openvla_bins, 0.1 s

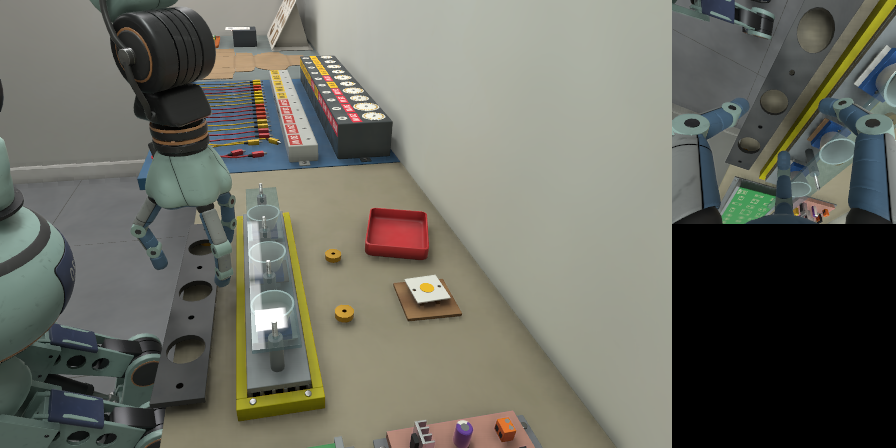R -171 41 578, -1 85 52, 99 -8 13, 88, tips 0 -52 147, 45 26 146, -45 26 147. Base. Camera 414, 1 -85 -52

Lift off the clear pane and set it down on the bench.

136 117 123 128 127 127 157 128 128 128 127 128 128 128 128 128 128 128 128
